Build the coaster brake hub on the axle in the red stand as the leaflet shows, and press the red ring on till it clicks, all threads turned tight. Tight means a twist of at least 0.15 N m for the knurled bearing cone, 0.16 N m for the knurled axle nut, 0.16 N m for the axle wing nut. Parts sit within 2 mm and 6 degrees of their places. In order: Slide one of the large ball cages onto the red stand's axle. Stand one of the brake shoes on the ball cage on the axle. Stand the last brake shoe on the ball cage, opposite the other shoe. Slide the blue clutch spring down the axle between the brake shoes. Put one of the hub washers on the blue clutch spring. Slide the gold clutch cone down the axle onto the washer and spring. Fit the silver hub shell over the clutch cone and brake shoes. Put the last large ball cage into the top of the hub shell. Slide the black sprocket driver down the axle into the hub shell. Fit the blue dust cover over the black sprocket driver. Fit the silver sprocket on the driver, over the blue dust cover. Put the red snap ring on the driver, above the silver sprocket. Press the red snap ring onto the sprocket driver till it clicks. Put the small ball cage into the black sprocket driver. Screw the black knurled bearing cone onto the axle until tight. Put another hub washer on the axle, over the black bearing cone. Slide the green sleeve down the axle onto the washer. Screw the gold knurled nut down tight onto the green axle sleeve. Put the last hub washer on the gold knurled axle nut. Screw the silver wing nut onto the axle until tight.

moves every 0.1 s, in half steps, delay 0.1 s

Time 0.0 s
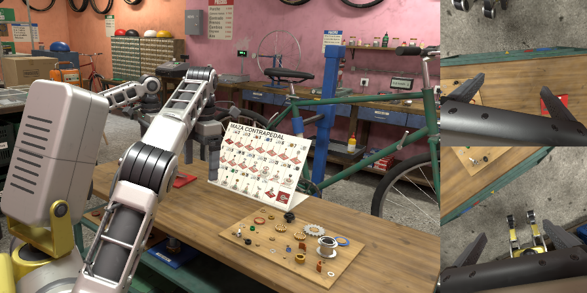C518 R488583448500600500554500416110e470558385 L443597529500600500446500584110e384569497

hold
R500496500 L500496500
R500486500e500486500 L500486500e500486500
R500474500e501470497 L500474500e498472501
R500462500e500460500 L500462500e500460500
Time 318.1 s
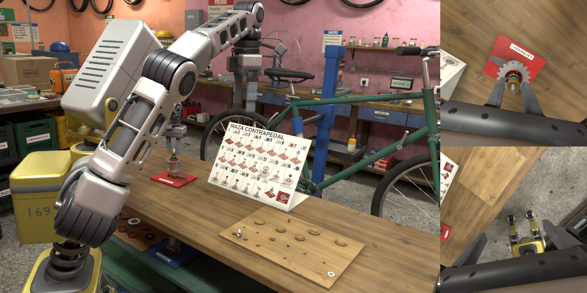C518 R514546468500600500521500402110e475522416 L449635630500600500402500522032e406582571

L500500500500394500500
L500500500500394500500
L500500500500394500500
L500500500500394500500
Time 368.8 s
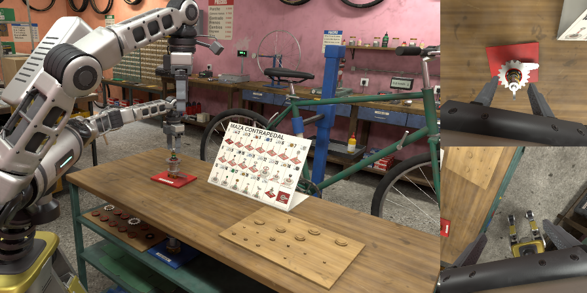C518 R476546466500600500504500400110e428521420 L449632630500600500569500428058e394586585

L500500500500396500500
L500500500500398500500
L500500500500398500500
L500500500500396500500
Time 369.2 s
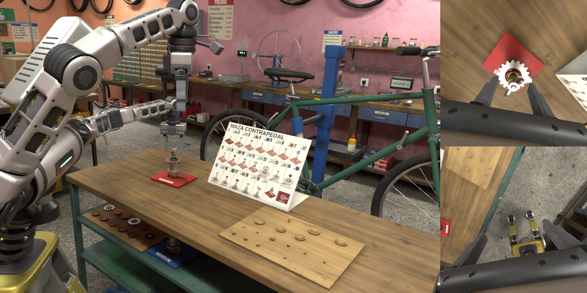C518 R476546466500600500504500400110e428521420 L449632630501600500600499497058e393586585

L500500500500396500500
L500500500500396500500
L500500500499396501500
L500500500499396501500
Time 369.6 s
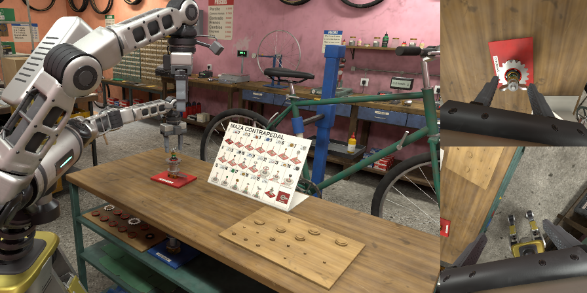C518 R476546466500600500504500400110e428521420 L449632630500600500566500575058e394586585

L500500500500396500500
L500502497500396500500
L500500500500406500500
L500500500500420500500
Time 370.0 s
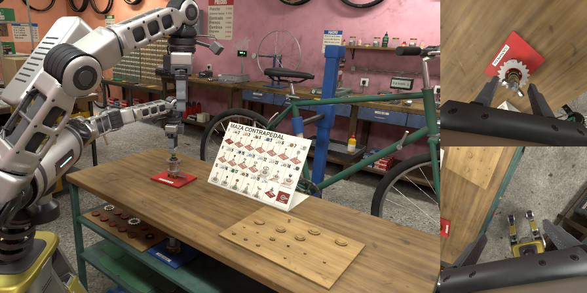C518 R476546466500600500504500400110e428521420 L449632630500600500505500600058e394586585

L500500500500440500500
L500500500500462500500
L500500500500478500500
hold
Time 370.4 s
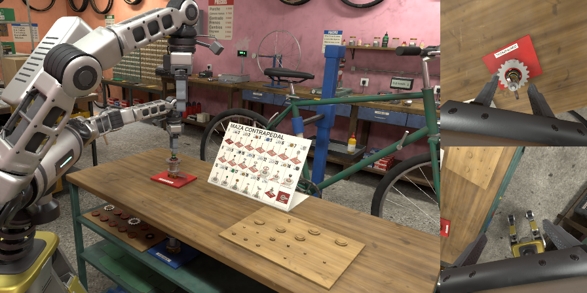C518 R476546466500600500504500400110e428521420 L449632630500600500466500594058e394586585

hold
hold
L500500500500500500460
L500500500500500500460
L500500500500500500460
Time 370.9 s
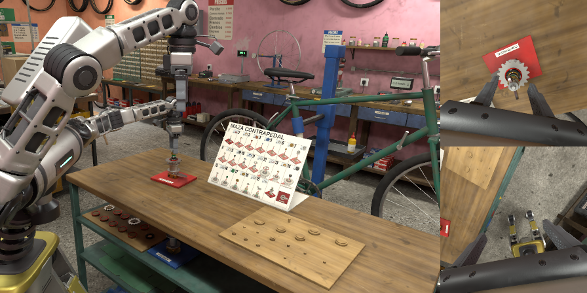C518 R476546466500600500504500400110e428521420 L449632630500600500464500593056e394586585

L500500500500500500475
hold
hold
L500500500500524500500
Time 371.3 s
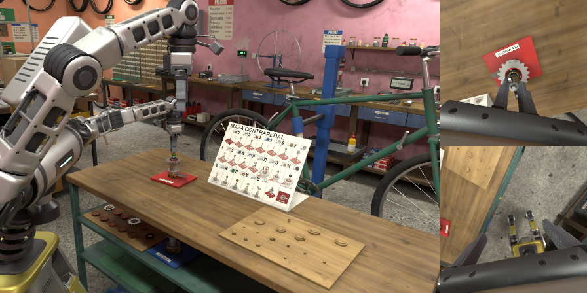C518 R476546466500600500504500400110e428521420 L449632630500600500464500593018e394586585

L500500500500564500500
L500500500500592500500
L500500500500602500500
L500500500500602500500
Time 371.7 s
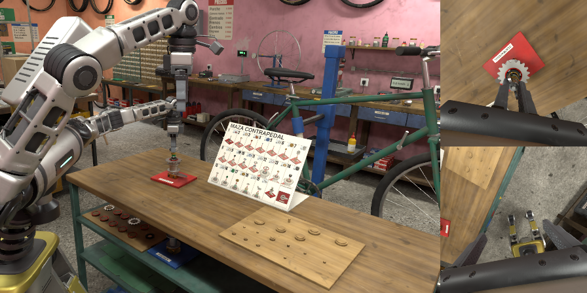C518 R476546466500600500504500400110e428521420 L449632630500600500504500600018e394586585

L500500500500602500500
L500500500500604500500
L500500500500604500500
L500500500500602500500
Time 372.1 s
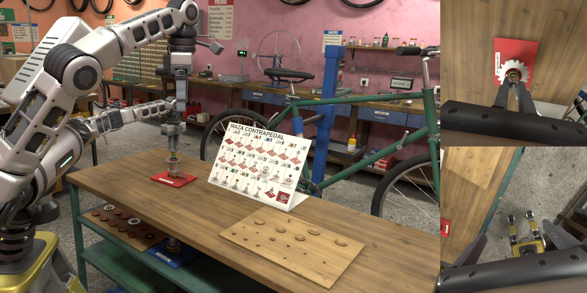C518 R476546466500600500504500400110e428521420 L449632630500600500572500569018e394586585

L500500500500602500500
L500500500500602500500
L500500500500602500500
L500500500500602500500
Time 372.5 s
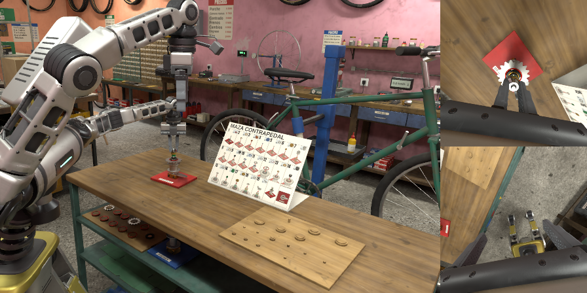C518 R476546466500600500504500400110e428521420 L449632630500600500599500490018e394586585

L500500500500602500500
L500500500500604500500
L500500500500604500500
L500500500500602500500
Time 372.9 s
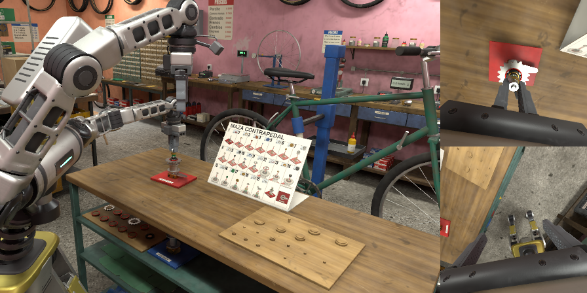C518 R476546466500600500504500400110e428521420 L449632630500600500571500430018e394586585

L500500500500602500500
L500500500500602500500
L500500500500602500500
L500500500500594500500
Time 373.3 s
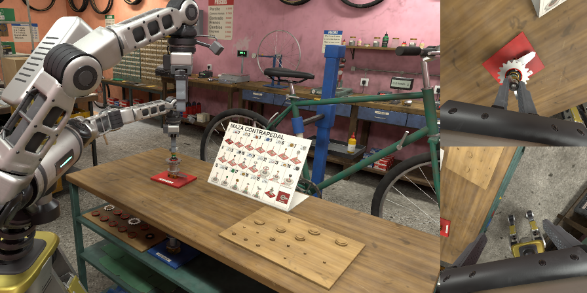C518 R476546466500600500504500400110e428521420 L449632630500600500503500400018e394586585

L500500500500580500500
L500500500500560500500
L500500500500540500500
L500500500500522500500
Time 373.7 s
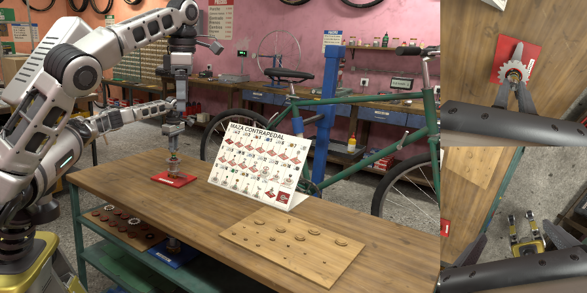C518 R476546466500600500504500400110e428521420 L449632630500600500443500418018e394586585

hold
L500500500500502500500
hold
hold
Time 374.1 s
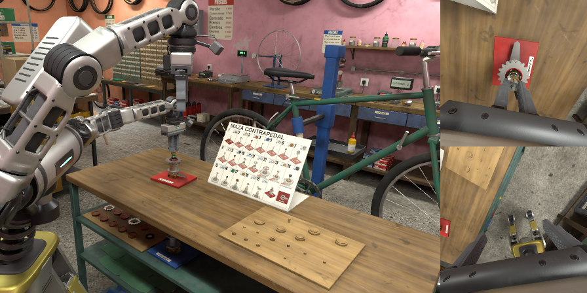C518 R476546466500600500504500400110e428521420 L449632630500600500438500422018e394586585

L500500500500522500500
L500500500500544500500
L500500500500552500500
L500500500500554500500
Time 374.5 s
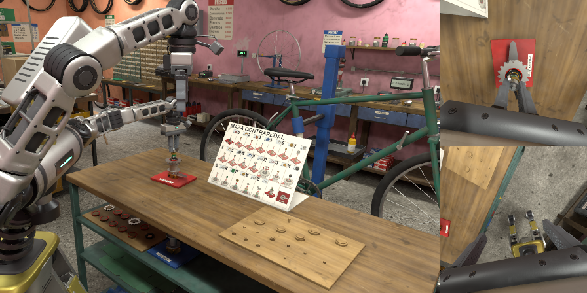C518 R476546466500600500504500400110e428521420 L449632630500600500423500437018e394586585

L500500500500554500500
L500500500500552500500
L500500500500552500500
L500500500500554500500
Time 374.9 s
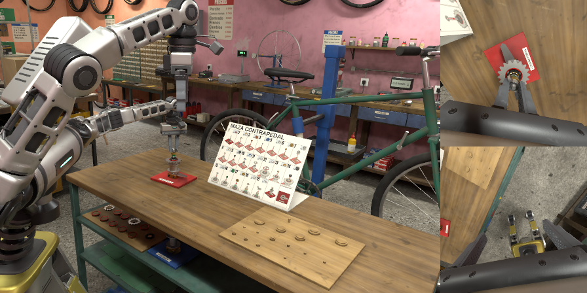C518 R476546466500600500504500400110e428521420 L449632630500600500404500472018e394586585

L500500500500554500500
L500500500500554500500
L500500500500552500500
L500500500500552500500
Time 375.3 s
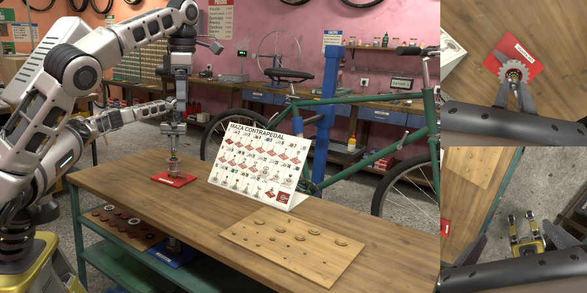C518 R476546466500600500504500400110e428521420 L449632630500600500401500512018e394586585

L500500500500554500500
L500500500500554500500
L500500500500554500500
L500500500500550500500
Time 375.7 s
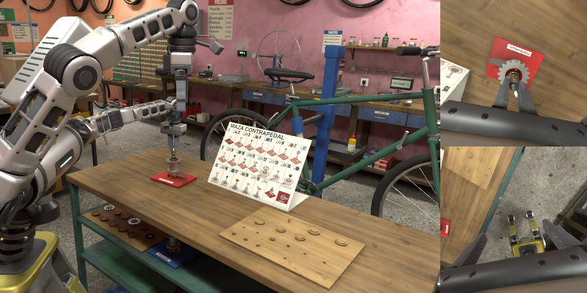C518 R476546466500600500504500400110e428521420 L449632630500600500413500549018e394586585

L500500500500532500500
hold
L500500500500498500500
hold
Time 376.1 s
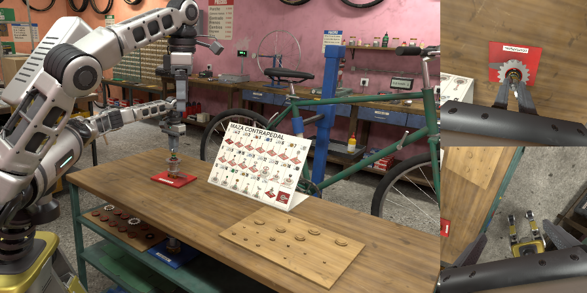C518 R476546466500600500504500400110e428521420 L449632630500600500423500564018e394586585

hold
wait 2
L500500500500512500500
L500500500500524500500
L500500500500522500500
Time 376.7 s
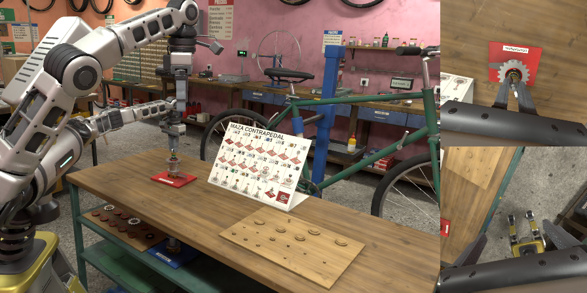C518 R476546466500600500504500400110e428521420 L449632630500600500424500565018e394586585

hold
hold
L500500500500504500513
hold
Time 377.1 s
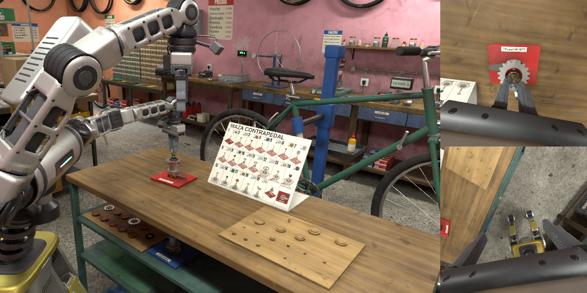C518 R476546466500600500504500400110e428521420 L449632630500600500429500571018e394586585

hold
hold
hold
hold
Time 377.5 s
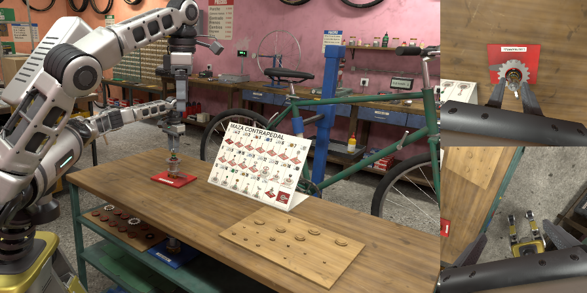C518 R476546466500600500504500400110e428521420 L449632630500600500430500572031e394586585

L500480500
L499456499
L496432493
L491420481
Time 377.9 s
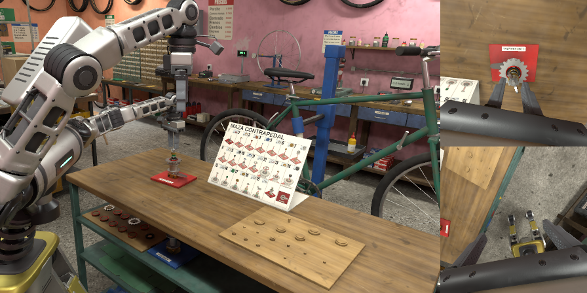C518 R476546466500600500504500400110e428521420 L449626630500600500430500572031e394586585

L478426460
L466442438
L460458425
L461472424
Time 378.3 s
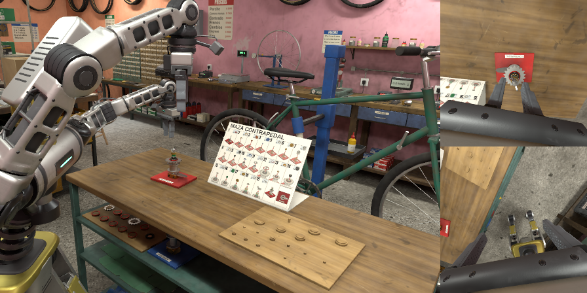C518 R476546466500600500504500400110e428521420 L444611620500600501430500572031e387580585

L468484437
L477490458
L488496478
hold
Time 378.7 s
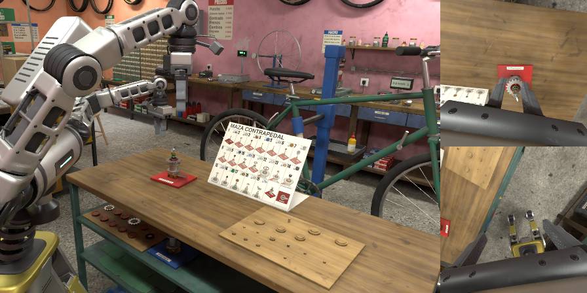C518 R476546466500600500504500400110e428521420 L438607608500600500430500572031e373571583

L501500499
hold
L500500500
hold
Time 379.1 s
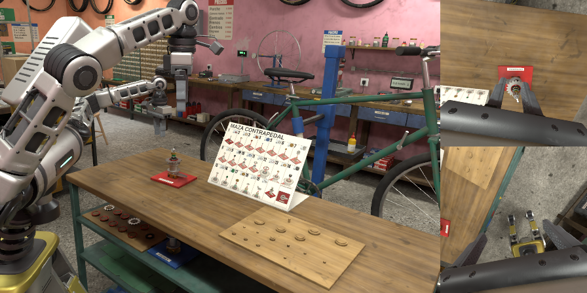C518 R476546466500600500504500400110e428521420 L438607608500600500430500572031e372570583

hold
hold
hold
hold
